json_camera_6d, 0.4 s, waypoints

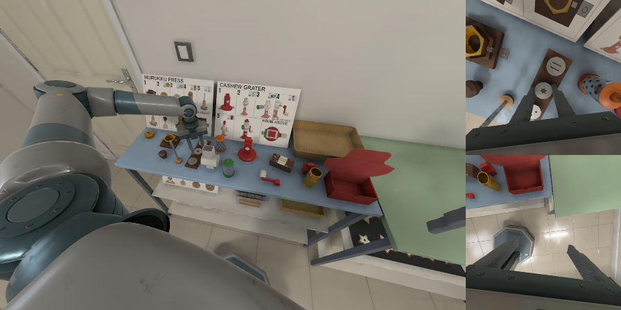R 498 180 314, 0 64 76, 88 37 -31, 128. L -185 -25 819, 0 64 77, 95 -24 20, 43. Base. Head 29 50. Camera 638, 0 -64 -77
{"right": {"position": [0.498, 0.180, 0.314], "rotation": [0.479, -0.672, 0.565, 0.878, 0.366, -0.310], "gripper": 0.128}, "left": {"position": [-0.185, -0.025, 0.819], "rotation": [-0.315, -0.729, 0.608, 0.949, -0.241, 0.203], "gripper": 0.043}, "base": [0.000, 0.000, 0.000], "head": [0.499, 0.871]}

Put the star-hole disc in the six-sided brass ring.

{"right": {"position": [0.498, 0.180, 0.314], "rotation": [0.479, -0.672, 0.564, 0.878, 0.366, -0.309], "gripper": 0.128}, "left": {"position": [-0.187, -0.035, 0.809], "rotation": [-0.344, -0.720, 0.603, 0.939, -0.263, 0.222], "gripper": 0.033}, "base": [0.000, 0.000, 0.000], "head": [0.499, 0.871]}
